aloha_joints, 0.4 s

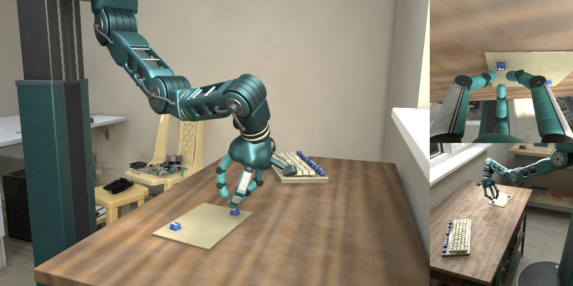R joints 46 52 48 34 -109 114, 444 -319 47, -34 16 -93, -78 -60 19, 21, tips 0 -19 152, 17 10 152, -16 9 153. Torso joints 570. Base. Camera 477 -1101 319, -9 98 -19, 100 9 0
[0.798, 0.912, 0.833, 0.589, -1.910, 1.998, 0.14, 0.000, -0.019, 0.152, 0.017, 0.010, 0.152, -0.016, 0.009, 0.153, 0.570, 0.000, 0.000, 0.000]

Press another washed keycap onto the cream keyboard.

[0.798, 0.913, 0.779, 0.578, -1.869, 1.961, 0.15, 0.000, -0.019, 0.153, 0.017, 0.010, 0.152, -0.016, 0.009, 0.153, 0.570, 0.000, 0.000, 0.000]
